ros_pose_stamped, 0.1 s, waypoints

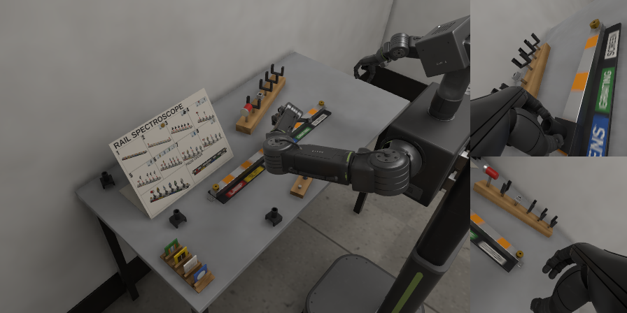R 438 -392 212, 0 0 -100, 100 0 0, 37, tips 13 15 105, 20 64 105, 6 64 105, -8 34 56, -18 33 50. L 577 -55 61, 5 -2 -100, -79 62 -5, 9, tips 14 -24 104, 14 -53 106, 5 -38 53, -8 -36 47, -18 -35 43. Base. Camera -100 952 1113, 48 -52 -71, -73 -68 -1
right_pose: {position: {x: 0.4383, y: -0.3915, z: 0.2117}, orientation: {x: 0.707, y: 0.707, z: 0.000, w: 0.000}}
right_gripper: {position: 0.0366}
right_thumb: {thumb_x: 0.0127, thumb_y: 0.0147, thumb_z: 0.1048}
right_index: {index_x: 0.0201, index_y: 0.0637, index_z: 0.1050}
right_middle: {middle_x: 0.0056, middle_y: 0.0641, middle_z: 0.1055}
right_ring: {ring_x: -0.0084, ring_y: 0.0339, ring_z: 0.0556}
right_little: {little_x: -0.0178, little_y: 0.0327, little_z: 0.0501}
left_pose: {position: {x: 0.5774, y: -0.0554, z: 0.0611}, orientation: {x: -0.438, y: 0.899, z: -0.019, w: 0.018}}
left_gripper: {position: 0.0086}
left_thumb: {thumb_x: 0.0137, thumb_y: -0.0240, thumb_z: 0.1040}
left_index: {index_x: 0.0138, index_y: -0.0527, index_z: 0.1058}
left_middle: {middle_x: 0.0052, middle_y: -0.0377, middle_z: 0.0528}
left_ring: {ring_x: -0.0081, ring_y: -0.0359, ring_z: 0.0469}
left_little: {little_x: -0.0184, little_y: -0.0352, little_z: 0.0429}
base: {forward: 0.0000, left: 0.0000, turn_left: 0.000}

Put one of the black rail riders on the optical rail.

right_pose: {position: {x: 0.4384, y: -0.3919, z: 0.2115}, orientation: {x: 0.712, y: 0.702, z: -0.001, w: 0.001}}
right_thumb: {thumb_x: 0.0128, thumb_y: 0.0147, thumb_z: 0.1049}
right_index: {index_x: 0.0207, index_y: 0.0628, index_z: 0.1050}
right_ring: {ring_x: -0.0082, ring_y: 0.0344, ring_z: 0.0544}
right_little: {little_x: -0.0175, little_y: 0.0326, little_z: 0.0501}
left_pose: {position: {x: 0.5778, y: -0.0554, z: 0.0613}, orientation: {x: -0.437, y: 0.899, z: -0.016, w: 0.018}}
left_gripper: {position: 0.0094}
left_thumb: {thumb_x: 0.0137, thumb_y: -0.0227, thumb_z: 0.1040}
left_index: {index_x: 0.0138, index_y: -0.0538, index_z: 0.1057}
left_middle: {middle_x: 0.0052, middle_y: -0.0378, middle_z: 0.0527}
left_ring: {ring_x: -0.0082, ring_y: -0.0351, ring_z: 0.0476}
left_little: {little_x: -0.0181, little_y: -0.0352, little_z: 0.0428}
base: {forward: 0.0001, left: 0.0003, turn_left: 0.000}
